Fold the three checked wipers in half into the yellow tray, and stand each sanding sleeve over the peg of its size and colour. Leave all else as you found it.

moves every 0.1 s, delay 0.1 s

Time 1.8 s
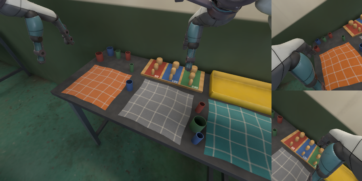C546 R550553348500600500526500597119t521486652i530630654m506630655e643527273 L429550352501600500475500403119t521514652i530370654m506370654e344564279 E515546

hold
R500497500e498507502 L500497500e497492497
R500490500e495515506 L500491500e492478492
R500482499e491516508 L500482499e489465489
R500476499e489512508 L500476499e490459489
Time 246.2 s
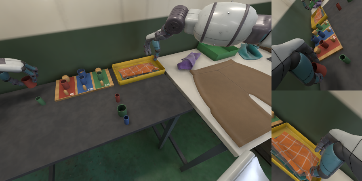C548 R526599413500600500447500585052t521522653i530594654m506594654e639538332 L367602361487597523416502445036t521470653i530416654m505412655e356555226 E468549

L533498527500502500500e511501528
L534499526501502500500e511500527
L534500525501503500500e512501528
L533500525500503500500e513501527
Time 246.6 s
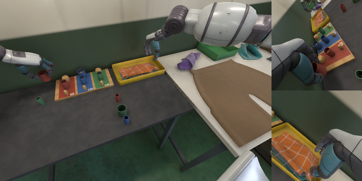C548 R526599413500600500447500585052t521522653i530594654m506594654e639539332 L381601373488596524414502449036t521470653i530416654m505412655e360555238 E468549

L530505522500503500500e513503524
L525510518501503500500e511504519
L519511513501503500500
L513509508
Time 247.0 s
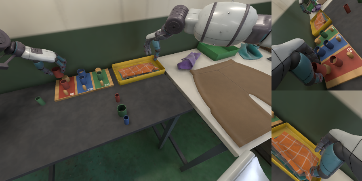C548 R526599413500600500447500585052t521522653i530594654m506594654e639538332 L392605381489596524412502453036t521470653i530416654m505412655e365556247 E468549

L507504504
hold
L501500500
hold
hold
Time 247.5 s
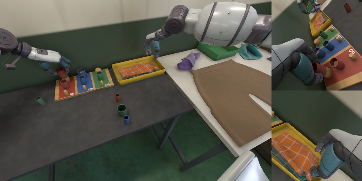C548 R526598413500600500447500585052t521522653i530594654m506594654e639538332 L394606382489596524412502453036t521470653i530416654m505412655e366557248 E468549

L500502500
L500503500499500501500
L500503500
L501502501
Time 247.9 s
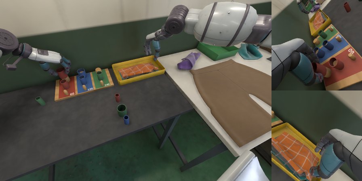C548 R526598413500600500447500585052t521522653i530594654m506594654e639538332 L394607382489596524412501453036t521470653i530416654m505412655e367557248 E468549

L501504500i499504499m501504499
L500505500
L499506500
L500507500
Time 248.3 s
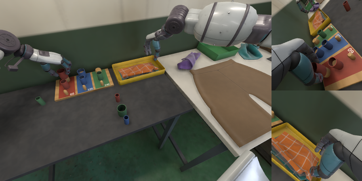C548 R526598413500600500447500585052t521522653i530594654m506594654e639538332 L394609382489597524412501453036t521470653i529416654m506413655e367558249 E468549

L500507500
L500508500
L500508500
L500509500
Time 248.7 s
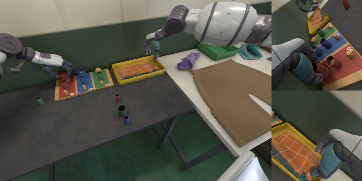C548 R526598413500600500447500585052t521522653i530594654m506594654e639538332 L394612382489597524412501453036t521470653i529416654m506413655e367560248 E468549

L500508500
L500508500
L500505500
hold
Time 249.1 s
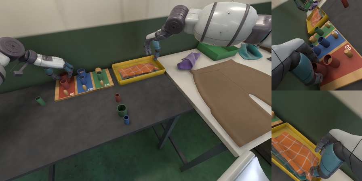C548 R526598413500600500447500585052t521522653i530594654m506594654e639538332 L394615382489597523412501453036t521470653i529416654m506413655e368562248 E468549

hold
Lt500495499i500503499m500503499
Lt500498500i500501500m500501500
Lt500501500i500499500m500499500
hold
Lt500501500i500499500m500499500
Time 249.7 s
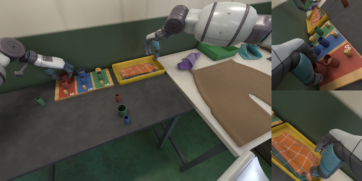C548 R526598413500600500447500585052t521522653i530594654m506594654e639538332 L394615382489597524412501453038t521472653i529415654m506412655e368562248 E468549

Lt500501500i500499500m500499500
Lt500503500i500497500m500497500
Lt500506500i500493500m500494500
Lt500508500i500491500m500493500
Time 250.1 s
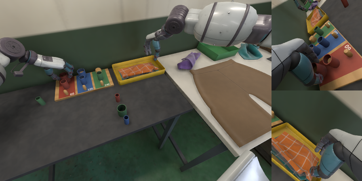C548 R526598413500600500447500585052t521522653i530594654m506594654e639538332 L394615382489597524412501453042t521474653i529413654m506410655e368562248 E468549

Lt500506500
hold
hold
hold
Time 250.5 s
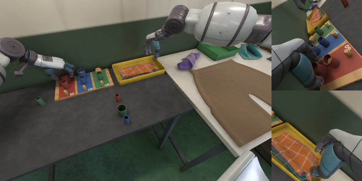C548 R526598413500600500447500585052t521522653i530594654m506594654e639538332 L394615382489597524412501453056t521480653i529404654m506404655e368562248 E468549

hold
L500490500
L500479500e497488500
L500474500e496483499
L500478499e498488501
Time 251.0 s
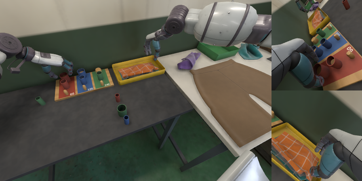C548 R526598413500600500447500585052t521522653i530594654m506594654e639538332 L394608382488596524412501453056t521480653i529404654m506404655e367558248 E468549

L500486500e499494501
hold
hold
hold
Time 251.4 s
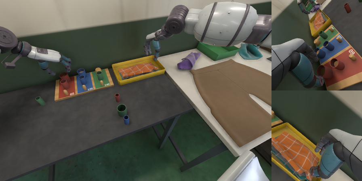C548 R526598413500600500447500585052t521522653i530594654m506594654e639538332 L394605382489597524412501453056t521480653i529404654m506404655e366556248 E468549

L496496492499499499500t500496500i500501500m500502500
L491493483497497499500t500492500i500505500m500506500
L485492474495495498500t500493500
L482494467493493497500t500495500i500505500m500506500
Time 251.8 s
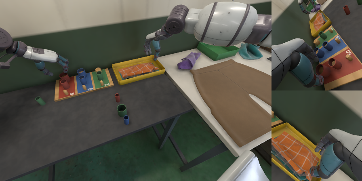C548 R526598413500600500447500585052t521522653i530594654m506594654e639538332 L391602375489598519414500449046t521474653i529408654m506408655e363555243 E468549

L481497461493493496500t500497500i500504500m500504500e483494468
L481499458494493496500t500497499i500502500m500502499e483496464
L481501457494492495500t500500499m500501500e484497461
L482503457493492495500t500499500m500501500e486498462
